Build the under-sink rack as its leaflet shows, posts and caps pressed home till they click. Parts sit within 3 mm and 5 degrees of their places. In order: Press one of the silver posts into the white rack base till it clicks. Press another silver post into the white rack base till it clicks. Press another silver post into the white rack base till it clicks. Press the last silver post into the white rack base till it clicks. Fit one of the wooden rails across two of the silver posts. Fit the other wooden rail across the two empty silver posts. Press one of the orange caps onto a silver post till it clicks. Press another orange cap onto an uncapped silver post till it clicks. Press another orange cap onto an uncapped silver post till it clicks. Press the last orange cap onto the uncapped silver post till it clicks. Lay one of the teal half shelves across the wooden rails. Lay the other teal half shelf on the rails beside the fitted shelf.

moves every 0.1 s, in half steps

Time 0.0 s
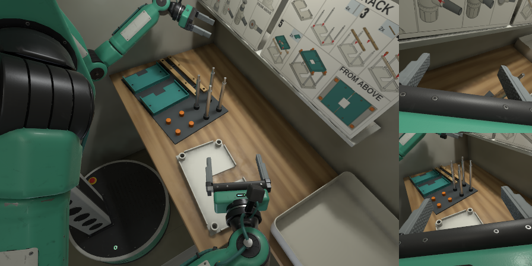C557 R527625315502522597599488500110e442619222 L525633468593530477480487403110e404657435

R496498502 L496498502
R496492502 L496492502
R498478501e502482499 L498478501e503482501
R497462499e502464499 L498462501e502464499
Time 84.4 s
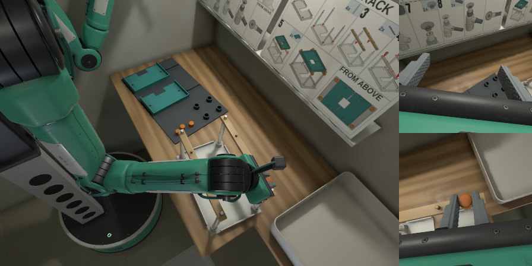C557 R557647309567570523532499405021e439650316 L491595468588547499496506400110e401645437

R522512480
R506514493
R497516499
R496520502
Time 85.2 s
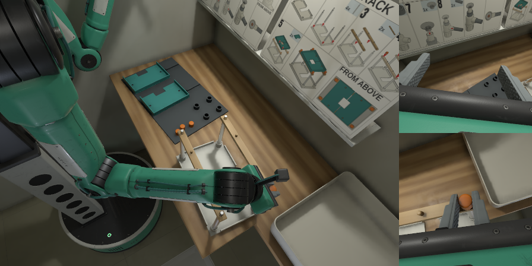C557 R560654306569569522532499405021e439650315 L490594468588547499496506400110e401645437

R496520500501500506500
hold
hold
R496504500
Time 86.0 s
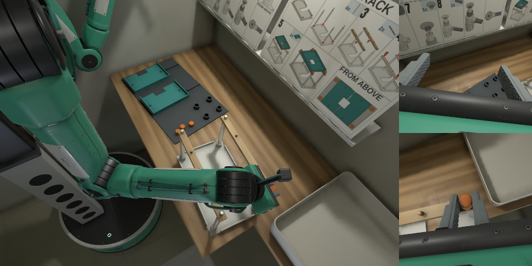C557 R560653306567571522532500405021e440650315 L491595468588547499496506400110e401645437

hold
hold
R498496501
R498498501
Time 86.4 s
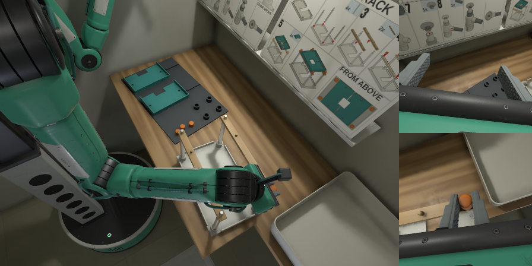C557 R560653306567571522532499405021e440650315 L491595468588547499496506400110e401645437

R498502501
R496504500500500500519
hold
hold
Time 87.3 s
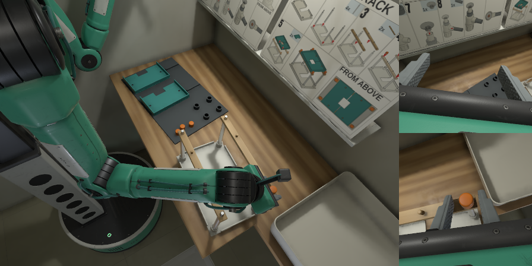C557 R560654306567571522532499405040e440650315 L491595468588547499496506400110e401645437

R492444506
R472448530502496499500e495500502
R446472556502490499500
R428494575501486497500
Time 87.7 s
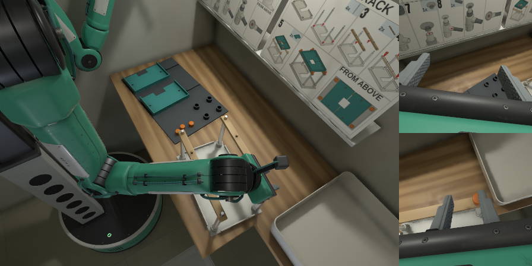C557 R554645312567570525535500406040e438650316 L491595468588547500496506400110e401645437

R423506582501486497500
R421514585501486497500e412494539
R423516584502486499500e411488535
R424516581502486499500e410484509
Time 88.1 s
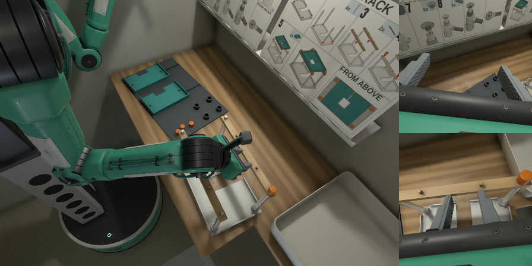C557 R538648329565569532544500410040e420649324 L491595469588547499496506400110e401645437

R425516583504486498500e409480468
R423516582503486497500e412476449
R423516582503484497500e420472448
R423516582502484499500e432472449
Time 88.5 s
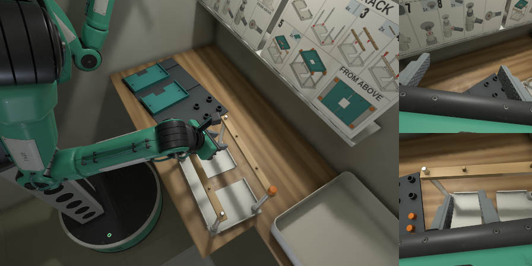C557 R523651347563567539553500415040e401644317 L491595468588547499496506400110e401645437

R423516582502486499500e440470452
R423516582504486498500e444470461
R423514584503484497500e454472459
R423516582501484497500e463474461
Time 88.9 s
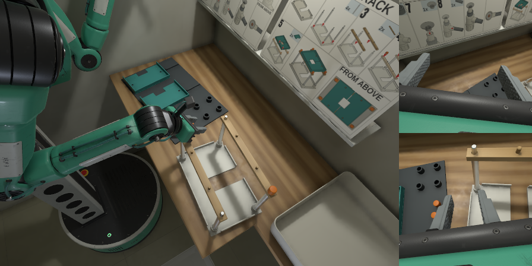C557 R507654364559566546561500421040e389638309 L491595469588547499496506400110e401645437

R423518582502484499503e468478468
R426526581504484498500e469478485
R432536578504482498500e477484488
R444558566503480497500e489490490
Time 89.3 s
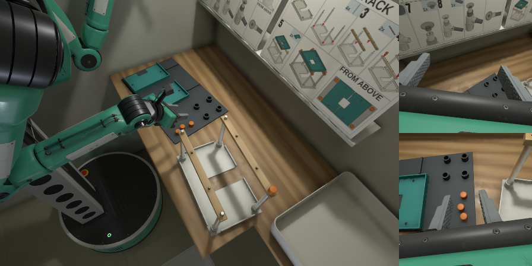C557 R491660381555565553569500428043e382633305 L491595469588547499496506400110e401645437

R462578552503480497500e502500490
R489594529502480499500e519512494
R510596509502482499500e539522485
R519582494502486499500
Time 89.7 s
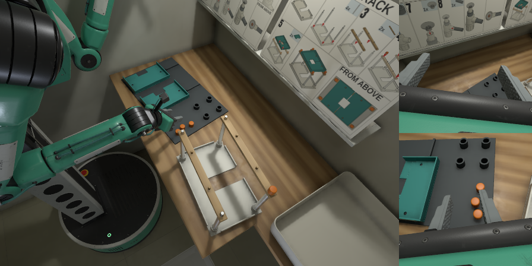C557 R487678389548563561579500438043e385635303 L491595469588547499496506400110e401645437

R519560487501490497500
R510532489
hold
hold
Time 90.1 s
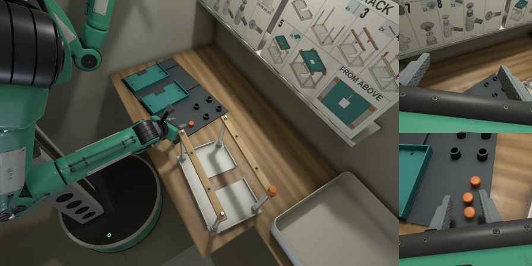C557 R490686387546562564581500442043e392637298 L491595468588547499496506400110e401645437

R498498501
R501502502
R510514513
R519528522
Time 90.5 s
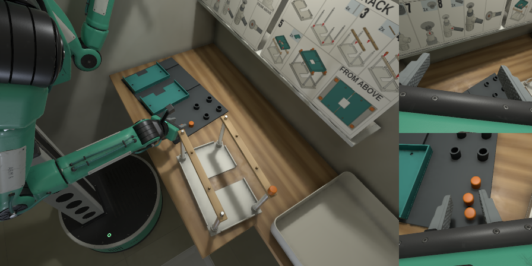C557 R491688388546562563581500442043e392638299 L491595469588547499496506400110e401645437

R519536524
R514538516
R506538508
R500534500
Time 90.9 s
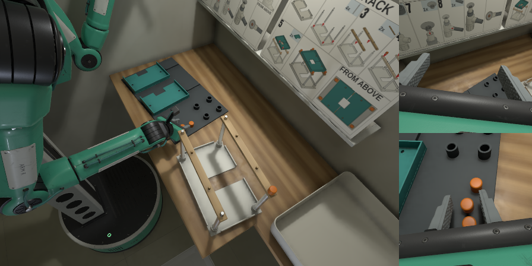C557 R494696392546562564581500442043e397641303 L491595469588547499496506400110e401645437

R497520499
hold
hold
R499498498500500500460
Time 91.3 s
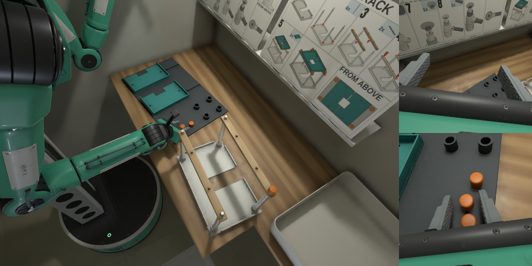C557 R494699392546562564581500442043e398641303 L491595469588547499496506400110e401645437

R499500498500500500460
R499500498500500500461
hold
R499496498
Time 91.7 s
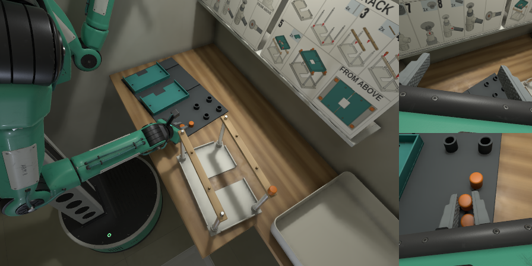C557 R494699392546562564581500442021e398641302 L491595469588547499496506400110e401645437

R499478498e497498497
R499456498e491496500
R497448499
R498452501
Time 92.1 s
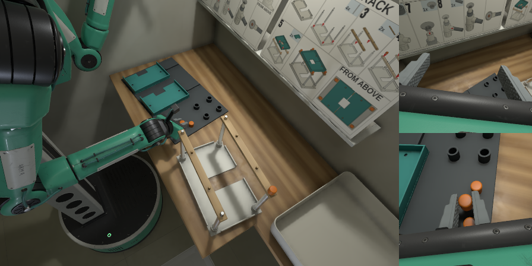C557 R494691392546562563581500442021e396640303 L491595469588547499496506400110e401645437

R498470501
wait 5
R499498498
hold
hold
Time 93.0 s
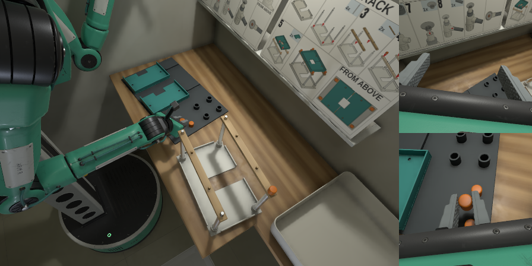C557 R494688392546562563581500442021e395640303 L491595469588547499496506400110e401645437

hold
R478498484500504500500
R454496465500508500500
R439488441502510499500e430454465
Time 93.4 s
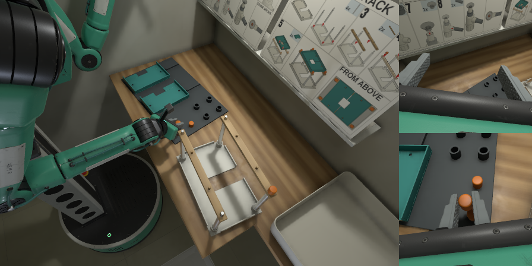C557 R488688388548562562579500439021e389637302 L491595469588547499496506400110e401645437

R440480424500512500500e430444450
R457472407500516500500
R476466401500516500500
R495460399500516500500e455450458
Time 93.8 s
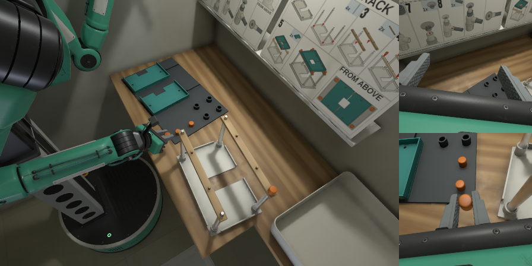C557 R481681368554563556572500431021e376625292 L491595469588547499496506400110e401645437

R508456398499514498500e462454469
R515454400499514498500e475460463
R517452401499514498500e478462466
R518452402500514500500e479464472
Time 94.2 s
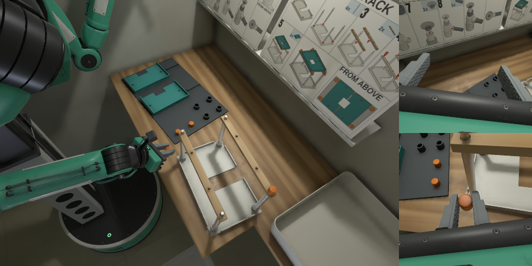C557 R484672347560563550565500424021e370616284 L491595469588547499496506400110e401645437

R518452402502514499500e479466481
R520454402501514497500e480470485
R517454401499514498500e479474496
R517454401499514498500e482478504
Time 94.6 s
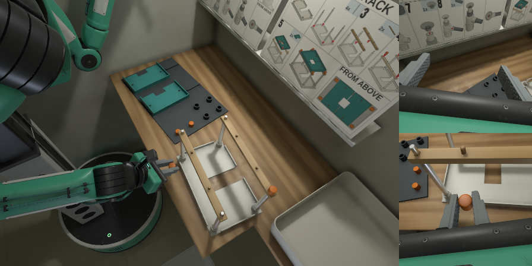C557 R488662327564562545557500418021e366609280 L491595468588547499496506400110e401645437

R520452402499514498500e482490519
R520454402500514500500e489498520
R523454403500514500500e496508521
R532452405499516498500e511528526
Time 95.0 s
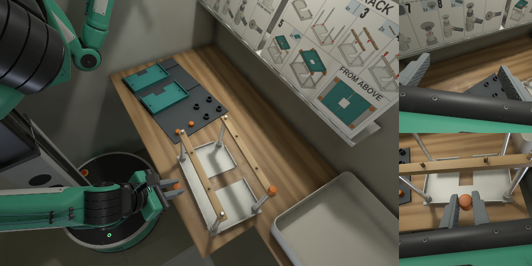C557 R493653306568562538549500413021e364608282 L491595468588547499496506400110e401645437

R545454414499518498500e529548522
R566460442500520500500e557568510
R583468470500520500500e580578504
R579480496497516499500
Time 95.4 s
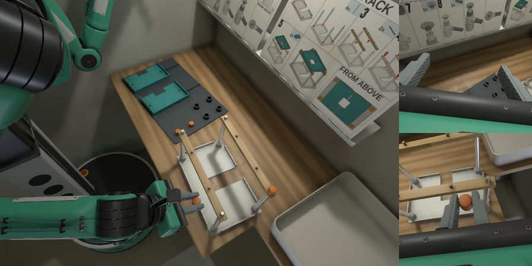C557 R508645296573562529537500407021e374620285 L491595468588547499496506400110e401645437

R559492511497510499500
R532496512
R509496505500502500500
hold
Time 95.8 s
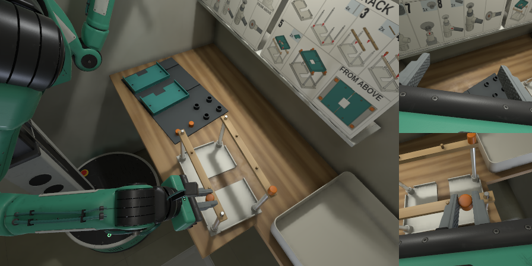C557 R514645297574562526534499406021e383628287 L491595468588547499496506400110e401645437

hold
hold
hold
R498500501
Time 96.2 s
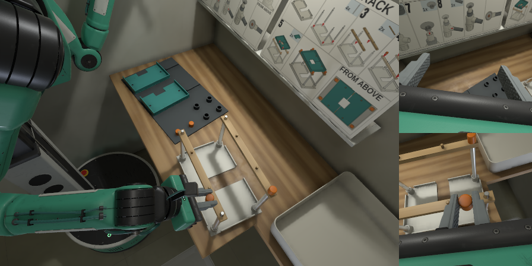C557 R514645297574562526534499406021e383628287 L491595468588547499496506400110e401645437

R496500502
hold
hold
hold
R517504484
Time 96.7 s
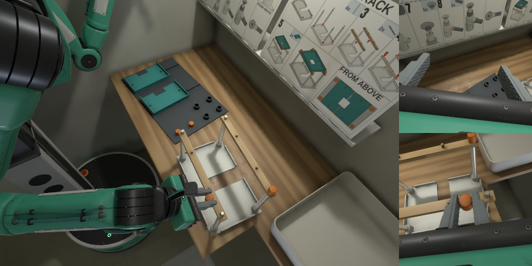C557 R514645298574562526534499406021e383628287 L491595468588547499496506400110e401645437

R535508469502500499500
R543510464
R538512466
R522512480
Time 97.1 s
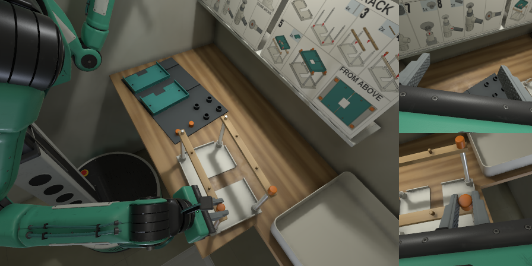C557 R522648291574562527534500406021e391631282 L491595468588547499496506400110e401645437

R504514494e504498494
R496518500
R496520500
R498528501
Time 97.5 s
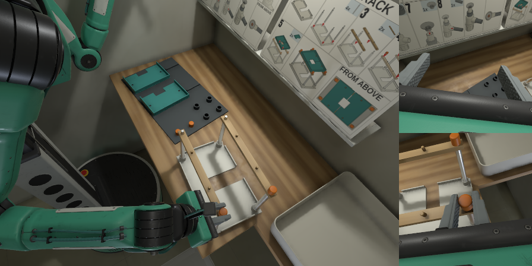C557 R523652290574562527534500406021e391631281 L491595468588547499496506400110e401645437

R498532501
R498520501
hold
hold
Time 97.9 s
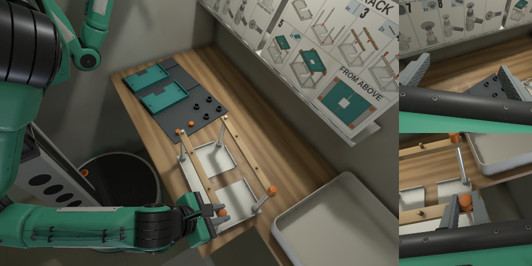C557 R523654290575560527534499406021e391631283 L490595469588547499496506400110e401645437

hold
R497506499
R497494499
R498490501
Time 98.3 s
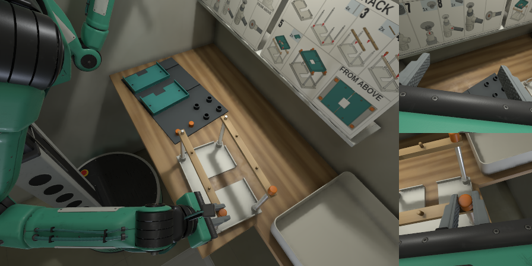C557 R523654290574562527534500406021e391631282 L491595468588547499496506400110e401645437

hold
R496492500
hold
hold
hold
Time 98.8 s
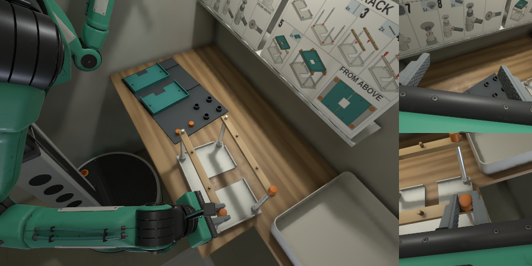C557 R523653290574562526534499406021e391631282 L491594468588547500496506400110e401645437

R498500501
R497504499502500499519
R496504502
hold
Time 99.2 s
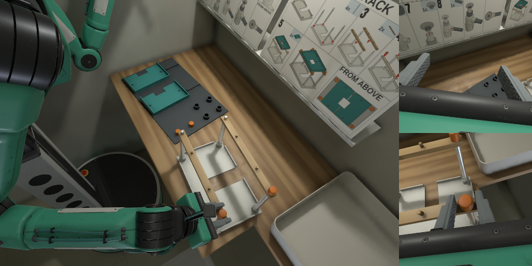C557 R523654290574562527534500406040e391631282 L491594468588547499496506400110e401645437

hold
hold
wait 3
R497498499
hold
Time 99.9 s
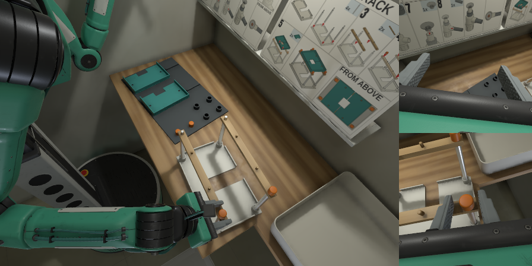C557 R523654290574562527534500406040e391631282 L491595468588547499496506400110e401645437

hold
R496472500
R491450504
R472456525499496498500
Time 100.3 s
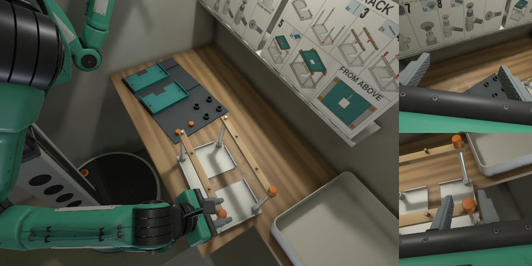C557 R522648291574562527535500406040e391631281 L491595468588547499496506400110e401645437

R450480550500494500500e455482517
R433506567500492500500
R428524571500490500500
R427532573500488500500
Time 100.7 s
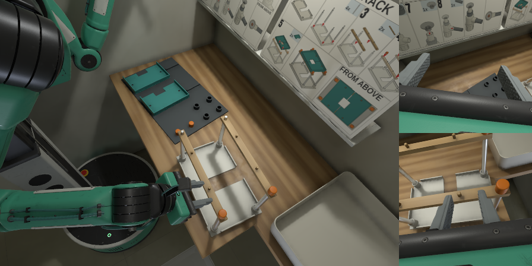C557 R509650304572562531540500408040e379626289 L491595468588547500496506400110e401645437

R427532573500490500500
R427532572500490500500e433456547
R427534572500490500500e439444520
R429534573501488502500e447442499
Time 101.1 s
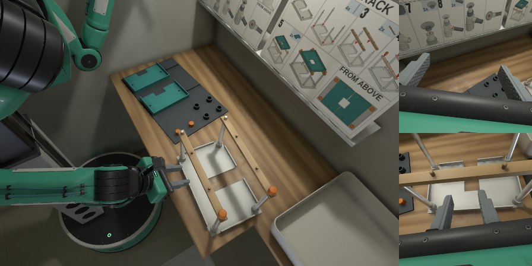C557 R494657320570562536546499411040e365617298 L491595469588547499496506400110e401645437

R433534575501488502503e458448494
R441538580501488502500e472462491
R450540585500488500500e484476489
R462542589500488500500e498494490
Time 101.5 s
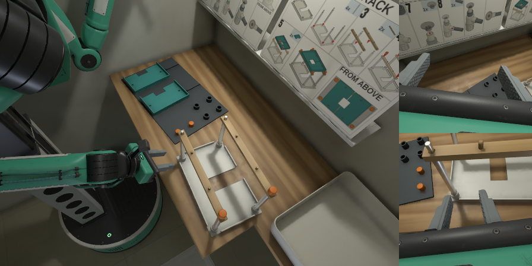C557 R482665337566562541554499416043e358609297 L491595469588547499496506400110e401645437

R474544590503490501500e511512495
R486546593503488501500e522530506
R498546595500488500500e532544512
R507546595500490500500e541552515
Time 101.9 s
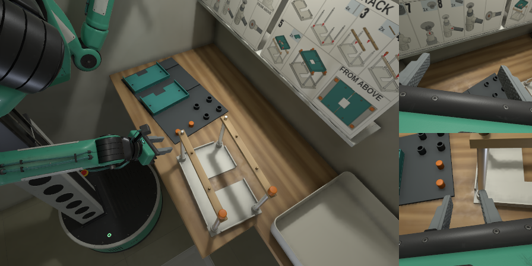C557 R480675357563562547560499420043e362614299 L491595469588547499496506400110e401645437

R514544592501490502500e549558513
R515544589501490502500e555558515
R516542587500490500500e558554512
R514534572500492500500e548542514
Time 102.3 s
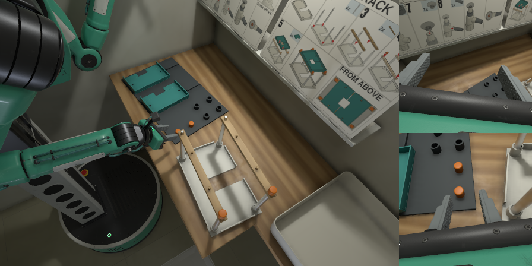C557 R484684376559562551565499424043e373625302 L491595469588547499496506400110e401645437

R510524552501494502500e538532512
R503512527501496502500
R500502509
hold
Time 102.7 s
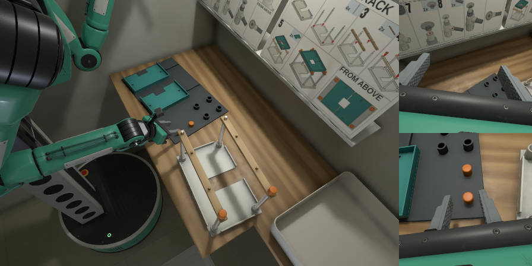C557 R485686382558563552567500426043e378630304 L491595469588547499496506400110e401645437

hold
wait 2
R501500497
hold
hold
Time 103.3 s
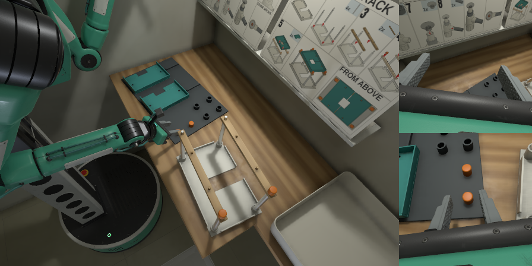C557 R485686381558563552567500426043e378630304 L491595469588547499496506400110e401645437

hold
R512514508e522514499
R525528517e536526506
R527536521e536528513
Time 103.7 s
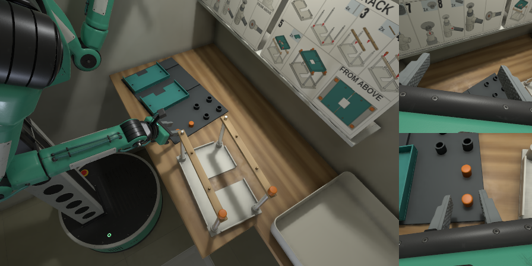C557 R488689383558563552567500426043e382632304 L491595469588547499496506400110e401645437

R519538513
R507540506
R502536499
R497522499e502502510
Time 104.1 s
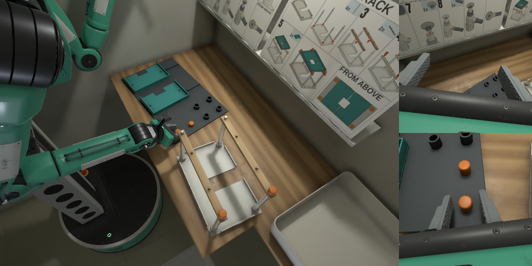C557 R490698385558563552567500426043e386636306 L491595469588547499496506400110e401645437

R499506498
hold
R499498498500500500460
R499498498500500500460
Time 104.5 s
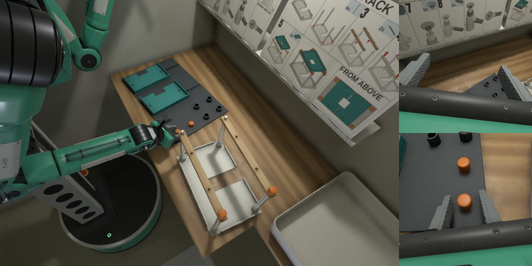C557 R490699385558563552567500426033e386636307 L491595469588547499496506400110e401645437

R499498498500500500467
hold
R497496499
R497478499e498498495
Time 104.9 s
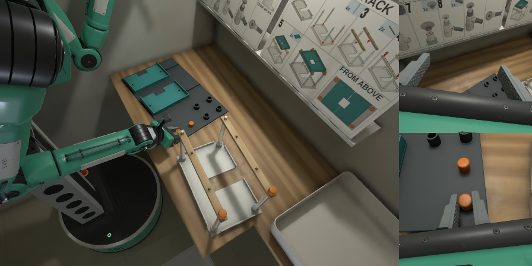C557 R490698385558563552567500426021e386635307 L491595469588547499496506400110e401645437

R498458501e493494494
R499448498e489494496
R497454499e492494492
R497472499e499498492
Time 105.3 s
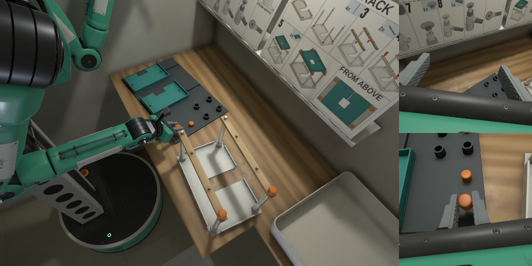C557 R490689385558563552567500426021e384634306 L491595469588547499496506400110e401645437

R500488500e502500495
hold
hold
R500476511500498500500
